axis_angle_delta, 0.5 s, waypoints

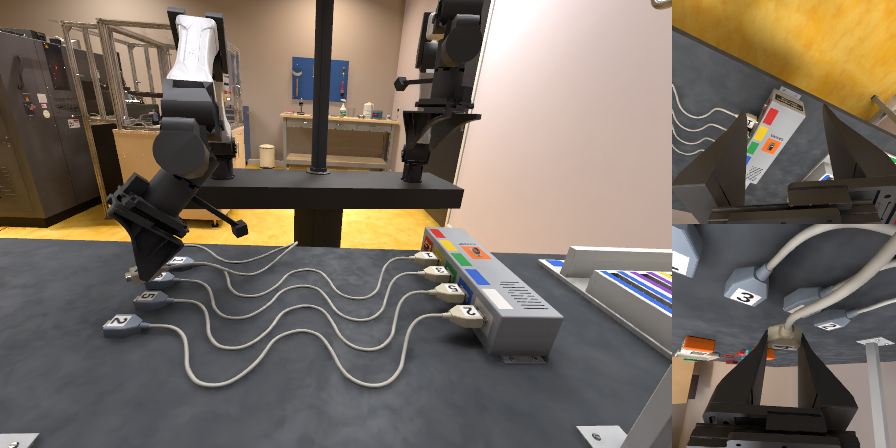R 550 -335 52, 32 -60 -73, 89 45 2, 30. L 350 173 230, 4 1 -100, -44 90 -1, 75. Camera 991 -138 300, -91 19 -37, 18 98 6

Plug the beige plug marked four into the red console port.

right position: 3.9 6.9 -0.1; rotation: 0.00 0.07 1.00 23.2; gripper: 2.0
left position: 2.6 11.8 -0.1; rotation: 0.00 0.01 1.00 22.0
